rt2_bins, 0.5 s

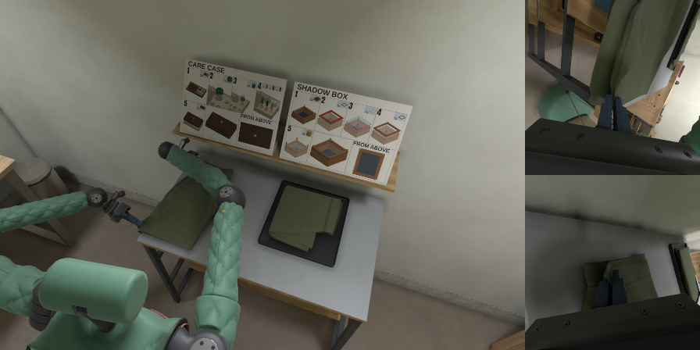R 920 192 833, 36 -66 -65, -4 -71 70, 3. L 514 323 832, 4 -76 -65, -1 -65 76, 4. Base. Camera -55 -432 2101, 61 20 -77, 31 -95 1

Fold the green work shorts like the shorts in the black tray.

0 128 128 128 128 128 127 203 128 128 128 128 128 128 208 128 128 128
